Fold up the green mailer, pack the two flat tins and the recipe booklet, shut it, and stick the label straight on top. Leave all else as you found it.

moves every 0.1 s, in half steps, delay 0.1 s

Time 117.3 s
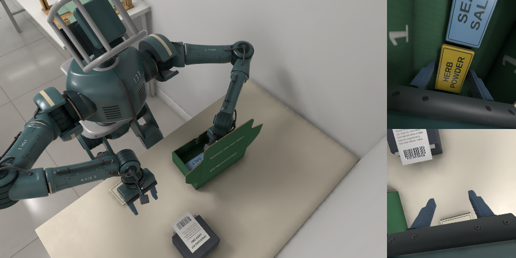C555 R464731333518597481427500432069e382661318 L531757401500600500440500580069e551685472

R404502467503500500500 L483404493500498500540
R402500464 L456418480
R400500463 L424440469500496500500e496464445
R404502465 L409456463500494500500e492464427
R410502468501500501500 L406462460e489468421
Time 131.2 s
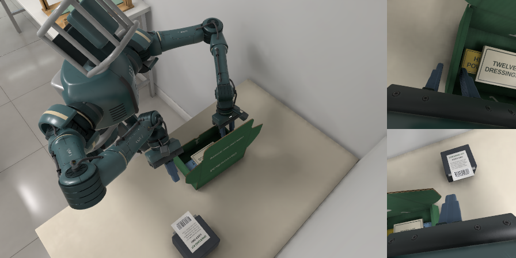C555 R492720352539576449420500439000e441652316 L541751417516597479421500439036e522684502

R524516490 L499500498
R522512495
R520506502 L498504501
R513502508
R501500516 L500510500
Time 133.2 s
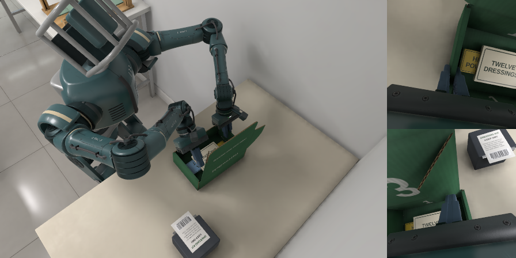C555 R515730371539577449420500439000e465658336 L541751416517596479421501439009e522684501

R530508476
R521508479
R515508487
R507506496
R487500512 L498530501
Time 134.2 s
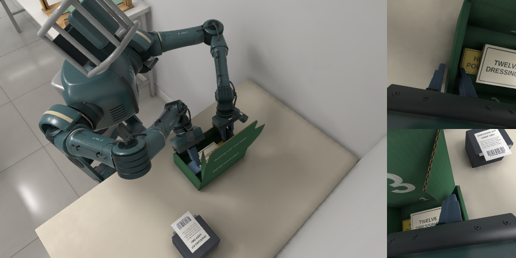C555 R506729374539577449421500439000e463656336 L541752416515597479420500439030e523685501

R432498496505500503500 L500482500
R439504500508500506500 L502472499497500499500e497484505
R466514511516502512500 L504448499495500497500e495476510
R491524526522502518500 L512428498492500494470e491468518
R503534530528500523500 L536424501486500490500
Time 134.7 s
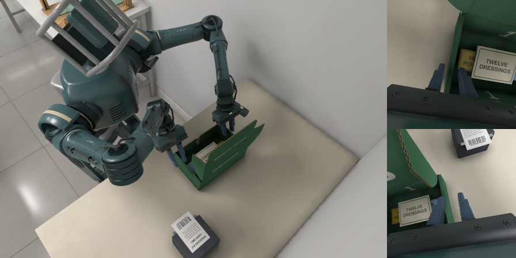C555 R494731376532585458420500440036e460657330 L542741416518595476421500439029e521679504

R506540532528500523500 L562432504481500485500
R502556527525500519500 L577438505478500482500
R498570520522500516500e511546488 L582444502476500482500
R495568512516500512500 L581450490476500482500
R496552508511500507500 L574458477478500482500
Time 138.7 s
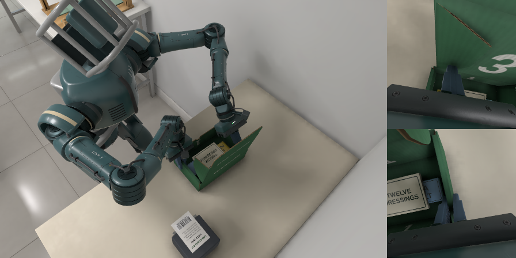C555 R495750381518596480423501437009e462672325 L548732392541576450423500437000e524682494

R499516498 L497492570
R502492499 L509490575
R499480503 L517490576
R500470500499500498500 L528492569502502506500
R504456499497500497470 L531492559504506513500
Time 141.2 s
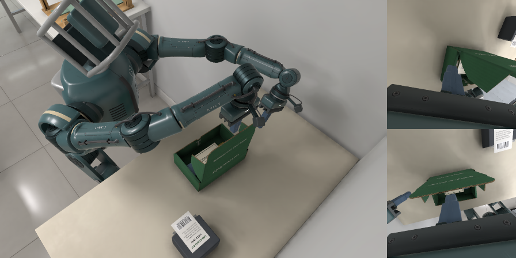C555 R536682378500600500423500437000e469652353 L567724409464586465431450447000e525682471

hold
hold
hold
L502500499
hold
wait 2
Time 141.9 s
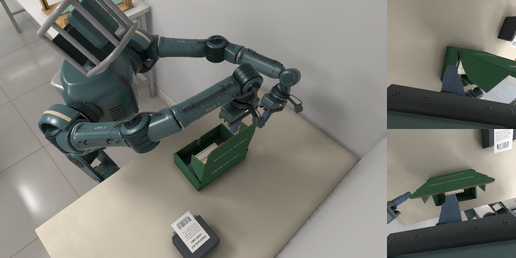C555 R536682378500600500423500437000e469652353 L568724409464586465431450447000e525681471

R502514493500502500500
R505528488500506500500
R503532491
R499524498
R492514509
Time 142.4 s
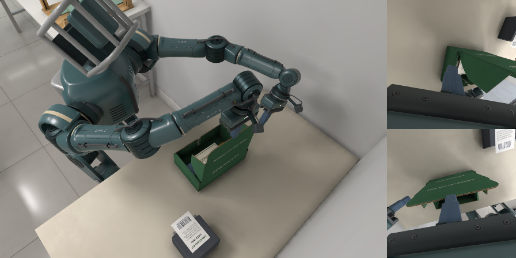C555 R536687376501600500421501439000e469655349 L568724409464586464431450447000e525681471

R486512517
R485514519499500503500
R485514519
R483514520496500499500
R484516522493500498500
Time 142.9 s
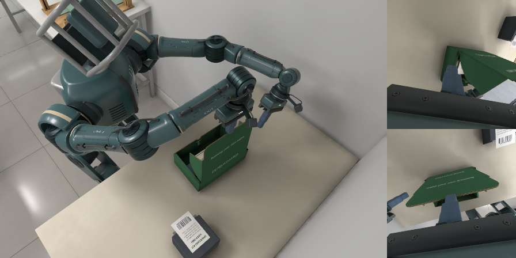C555 R532687382502600499421501439000e468654347 L568724409465586464431450447000e525682471

R483518520492500496500
R483518520490500495500e490488495
R485520519487498492500
R486522517484498490500
R486524517484500490500
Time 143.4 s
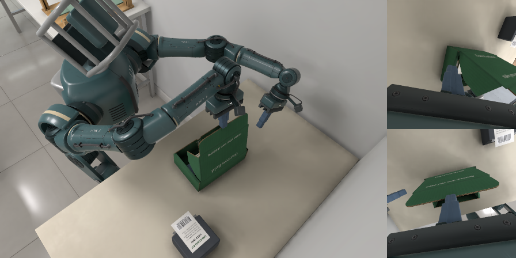C555 R528688388510599489421501439000e465650347 L568724409465586464431450447000e525682471

R488528516485500492500 L502502499
R488532514487500493500
R490538514488500495500
R491546511488500495500
R491550511487500493500
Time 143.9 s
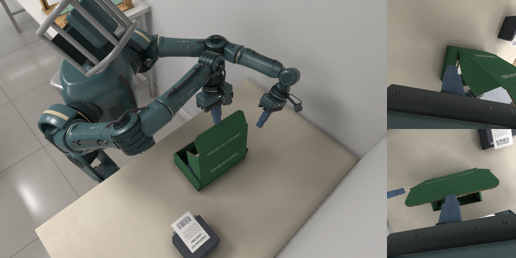C555 R524693393518596477421501439000e465648348 L568724409465586464431450447000e525682471

R488544514487500493500
R485540519487500493500
R484540522489500493500
R482542522489500493500
R479544527492500494500
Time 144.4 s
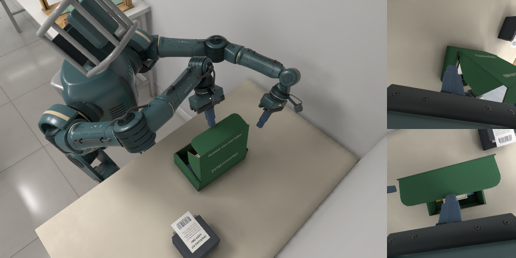C555 R520703398525591468421500439000e467649351 L568724409465586465431450447000e525682471

R476546530e508504520 L499502498
R475544533e510506520 L493502490501500502500
R476544530e512510517 L483504478501500504500
R482540524e511512515 L464506457500502506500
R487538519 L445508437500504508500
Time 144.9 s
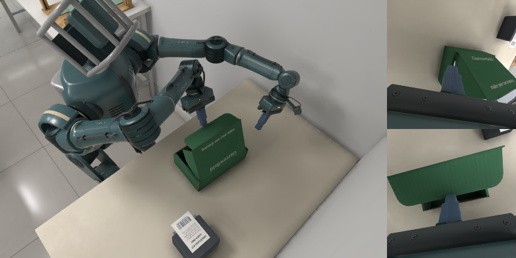C555 R513714406526590466421500439000e469651356 L564725404462586465432448448000e525682470

R488534516500498500500 L435508426500504508500e497506478
R490534516 L436510428499502509500e497500478
R490536514 L430514438498502507500e500504492
R491536511 L428518449499502504500
R493534511 L426520458499500503500
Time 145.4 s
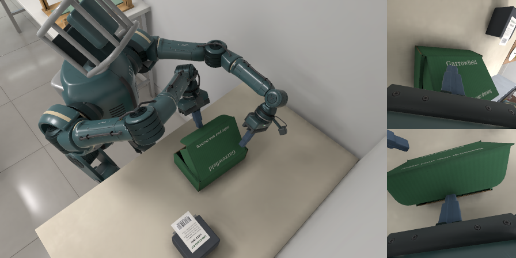C555 R510723410526591466421500439000e472654360 L545728387456583466434444449000e525684466

R494534508 L427520462499500503500
R496532508 L436518468499500503500
R495524506 L450516474
R499514503 L472510486
R500506500
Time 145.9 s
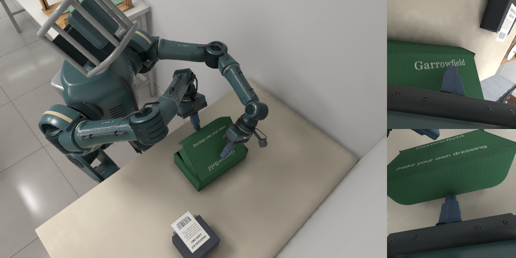C555 R508730412526591466421500439000e473657362 L530732379455582465435443450000e525686468

L500500500
hold
L499502503
R499502503 L494508506
R495504504 L491516511
R498512501 L491518511
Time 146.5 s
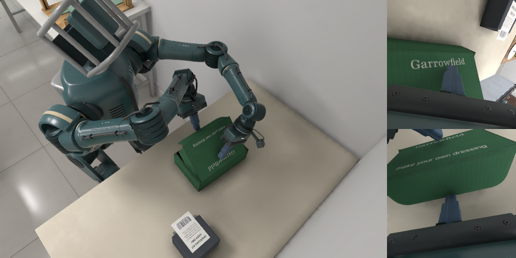C555 R508730413526591467421500439000e474657362 L529734380455582465435443450000e525687470

R502518493 L494514508
R510522486 L494512508
R515524481 L495512506
R518522476e501504491 L495512506e501498504
R518518476 L495512506e499496504
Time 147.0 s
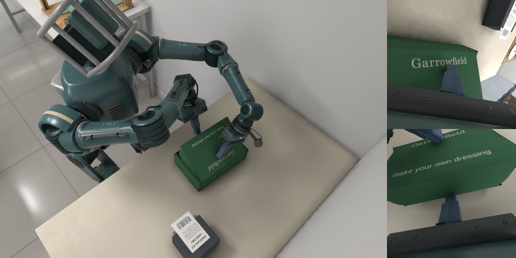C555 R510735410526591467421500439000e474660360 L528735382455582464435443450000e526687471

R514512483
hold
hold
hold
R502508499 L497510503
R499516503 L497514505
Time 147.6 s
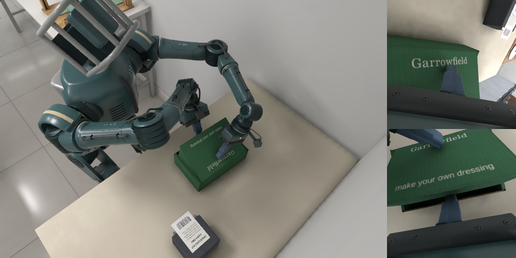C555 R511737408526591467421500439000e475660360 L528736382455582464435443450000e526687472

R495514510 L495518506
R490508516 L495520506
R485498519 L497520503
R479492521 L497520503
R470484520 L499518503500500500500
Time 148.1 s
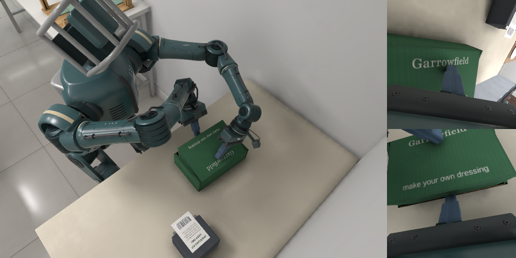C555 R508739412526591467421500439000e475661363 L527739383455582465435443450000e526689472

R463478516 L498520501
R458478513 L500520500
R457482509 L500520500
R457484503 L501522497
R462488499 L501524497
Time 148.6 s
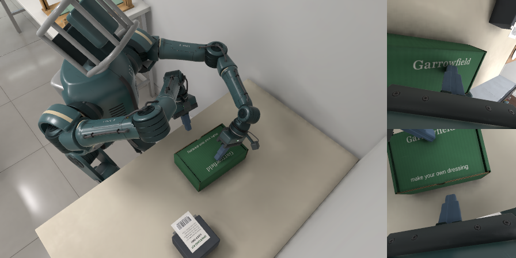C555 R497734416526591467421500439000e474657364 L527742383455582464435442450000e526691473

R476494497500500500500 L501524497
L500524500
R501500497
hold
hold
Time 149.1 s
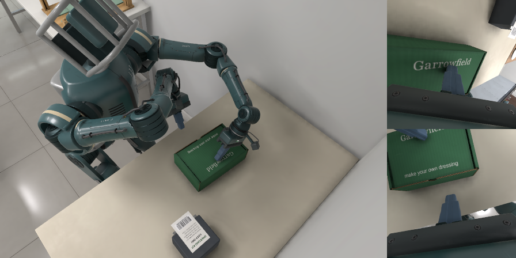C555 R493732415526591466421500439000e473656363 L527742383455581464435442451000e526691473

hold
hold
R504500499
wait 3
R493502471501496502500
R484500440503492503500e480488437
R476500417504488505500e468486411
R474500410504486505500 L500520500
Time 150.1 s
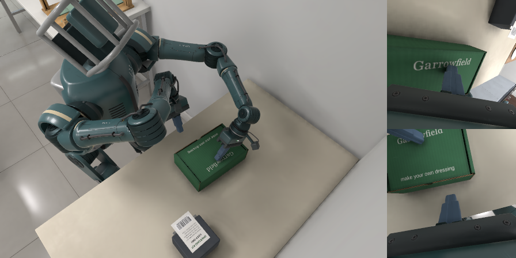C555 R491732407526591469423500436000e470654352 L527742383454581463435442451000e526691473

R470500404504486505500 L500504500
R470500404504486505500 L499486498504500499534
R468500405502486508500 L496470495500498500500e502478499
R467500408502486508500 L490458486497494503500
R467498406504486505500 L472466463489480512500
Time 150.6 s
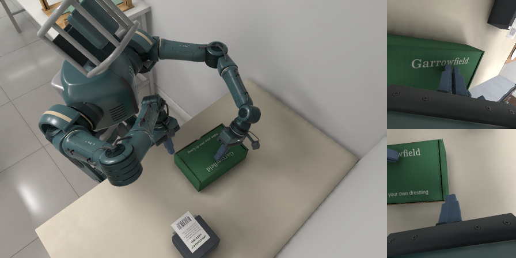C555 R483732382526593475433499426000e453655323 L527738382455581463436442450014e526688473

R468500405504486505500 L453480435481466519500
R468500405504484505500 L442486420475456522500e501518510
R469500407504484507500e369536428 L440484414474452523500
R469500407504486507500e367540443 L437484413472452523500
R470500409504486505500 L437484413472452525500
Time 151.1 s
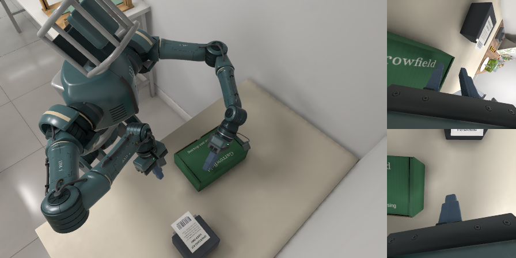C555 R475731356526595482445500417000e419665301 L513732363460564434467423445034e526691474

R473502418501488504500 L444486421476458522500
R476500428501488504500 L448486428477462520500
R477500434504488505500 L448488434479466519500
R480500441503490503500 L451488444481472519500e456352399
R484500448501492502500 L464488452484474515500e435368392
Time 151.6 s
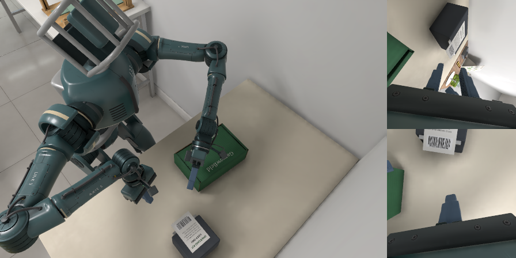C555 R469731334525596487454500411000e392678297 L498729344477541412501410457034e521672457

R487500452501492504500 L475492453485472513500e434416401
R487500452501492504500 L475514453485472511500e442470409
R485500452503492501500 L471540454485474511500e460522418
R487500466 L477554467490480509500e488558449
R495500485 L489554485e511570482
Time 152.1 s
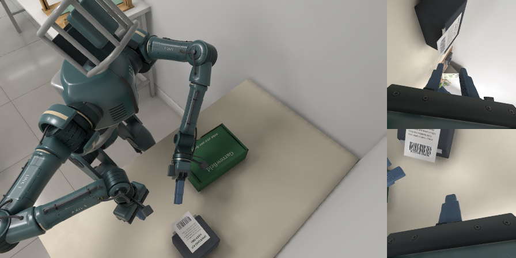C555 R465731321524596490461501408000e381685299 L490733331495527404520406473034e509667435

L499536498e515550500
L501516502
hold
hold
hold
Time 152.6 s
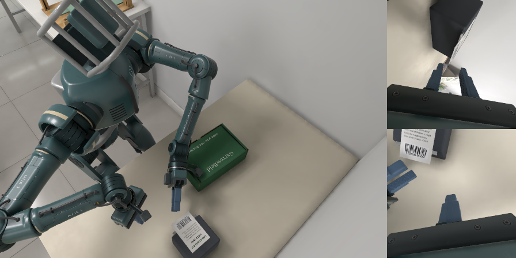C555 R465731320524596490461500408000e381686299 L489739331497526404522406474034e511674435

hold
hold
R498498501
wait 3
L512506486e508522504
L525510471e512544505
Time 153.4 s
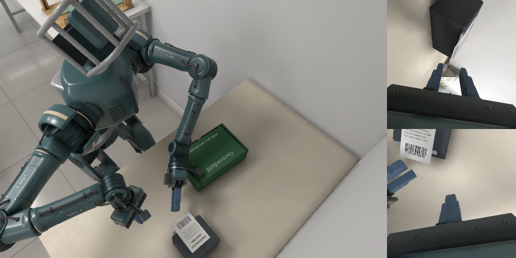C555 R464731320524596490461500408000e381686299 L489739330497526404522406474034e512675436

R502502499501500502500 L531512465500502500500
L529512466
R500500500 L517508480
L505502494
hold
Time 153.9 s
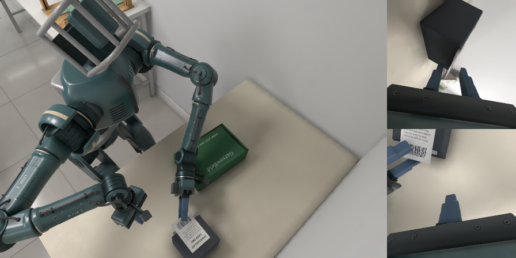C555 R464731320524597490461500408000e381685299 L496742323496527404522406473034e513684436

L500500500500500500466
hold
hold
hold
hold
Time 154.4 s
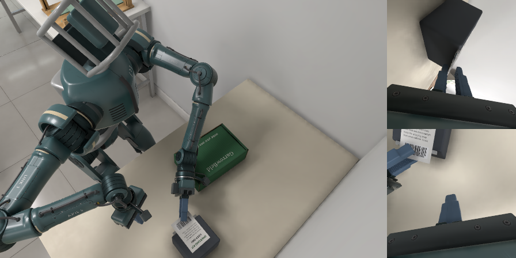C555 R464731320524597490461500408000e381685299 L496742323496527404522406473007e513684436

hold
hold
hold
L495498506
L491484511
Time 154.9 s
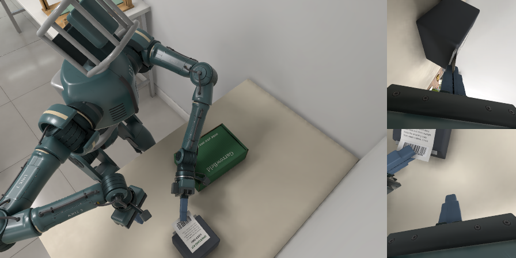C555 R464731320524597490461500408000e381685299 L496741323496526403522406474000e513683436

L486466517
R503498503 L487454519500500500500
R524502516506504498500 L483446520
R547504531513508496500 L486440523
R567504546517512493500 L506450538e505446536
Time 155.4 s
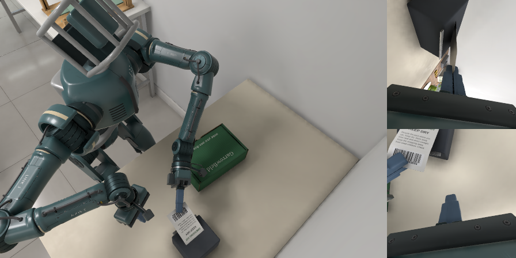C555 R469731324525597494458505409000e386682298 L492728328496526404522406474000e512669439

R579504553520514492500 L528466556e520466559
R585504557523514493500e580460496 L551482570500502500500e536490581
R584504556522512491500e578466501 L561494575
R582504556522512491500e575478504 L564500579500502500500
R582504556522514491500e576484508 L564500579
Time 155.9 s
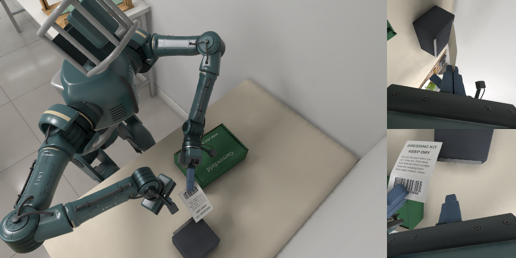C555 R491732339531594510449526418000e408673297 L504723347495526404521406473000e521667461

R585504557522514491500e577490512 L566500578500502500500
R584504556522514491500e571494513 L564498577
R581504552522514491500e567502515 L560500573500502500500
R576504550520512492500e562504516 L559498568
R574504548520512492500e560506519 L561500569e481644607
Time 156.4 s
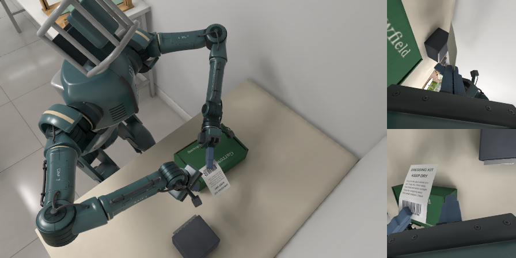C555 R513733354540588525442545432000e427672301 L521723366494526404521406473000e525686491

R576504550520512492500e561508521 L565502574e468628594
R577504552520512492500e560512523 L562500577500502500500e464588572
R577506552520512492500e558516526 L558498572e469554554
R571504547519512492500 L554496565e475530541
R559502540515510493500 L543498552497502499500
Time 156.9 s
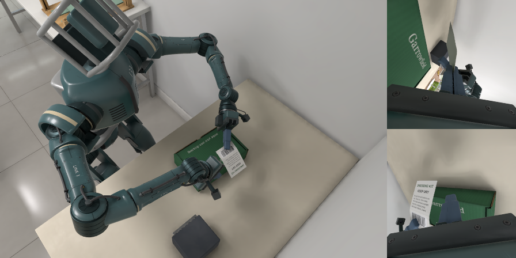C555 R533734368548579537439561449000e444675308 L537723386493527404521406472000e517708510

R535500525511506495500 L527498532
R516500510 L512500513
R503500501
hold
hold
